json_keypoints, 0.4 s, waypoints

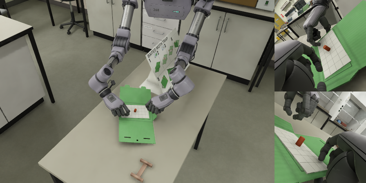R 670 -136 25, 15 32 -94, 54 77 35, 16, tips 15 25 107, 23 70 110, 5 43 75, -11 40 66, -27 37 59. L 627 25 48, 6 -19 -98, -43 88 -20, 10, tips 16 -29 108, 22 -64 110, 5 -44 74, -11 -40 66, -27 -37 60. Base. Camera 1448 100 921, -73 -15 -67, -21 98 1
{"right": {"points": [652.8, -174.2, 137.8, 660.5, -149.7, 19.1, 680.1, -121.8, 31.7], "thumb": [15.3, 25.1, 107.4], "index": [22.9, 69.6, 110.2], "middle": [5.0, 43.4, 74.5], "ring": [-11.3, 40.1, 65.8], "little": [-27.0, 37.4, 59.1]}, "left": {"points": [619.5, 47.2, 165.5, 620.8, 38.0, 45.0, 633.7, 11.3, 50.9], "thumb": [15.7, -28.7, 108.2], "index": [22.5, -64.3, 109.6], "middle": [5.0, -43.6, 74.4], "ring": [-11.3, -40.1, 66.1], "little": [-27.0, -37.2, 59.8]}, "base": [0.0, 0.0, 0.000]}

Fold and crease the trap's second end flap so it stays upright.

{"right": {"points": [649.2, -193.1, 131.9, 663.7, -158.9, 16.5, 681.5, -133.9, 31.2], "thumb": [16.4, 27.2, 107.3], "index": [22.9, 67.8, 110.5], "middle": [5.0, 43.7, 74.7], "ring": [-11.4, 40.1, 65.9], "little": [-27.1, 37.4, 59.2]}, "left": {"points": [619.6, 47.1, 165.5, 620.9, 37.8, 45.0, 633.8, 11.4, 50.9], "thumb": [15.7, -28.5, 108.3], "index": [22.1, -64.2, 109.0], "middle": [5.0, -44.0, 74.1], "ring": [-11.4, -40.2, 66.4], "little": [-27.0, -37.2, 59.9]}, "base": [0.1, 0.1, 0.000]}
